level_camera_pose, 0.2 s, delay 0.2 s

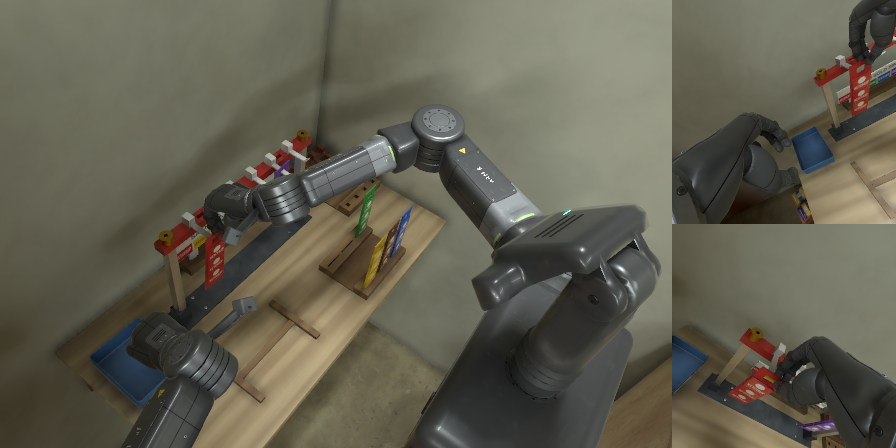R -136 800 674, -15 98 12, -80 -19 57, 0, tips 15 40 124, 23 54 125, 7 53 125, -10 42 56, -22 42 51. L -177 804 420, -1 98 22, 81 14 -57, 31, tips 15 -23 125, 24 -70 125, 6 -70 125, -10 -40 66, -22 -39 59. Base. Camera 1127, 8 74 66, 99 -11 0
R466700419485598512420481557000t500500500i500500500m500500500r500500500l500500500 L456701355499598522581514443031t500500500i500500500m500500500r500500500l500500500 B500500500

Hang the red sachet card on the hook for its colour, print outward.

Rt502513496i499494498m499493497l501499500 Lr500499500
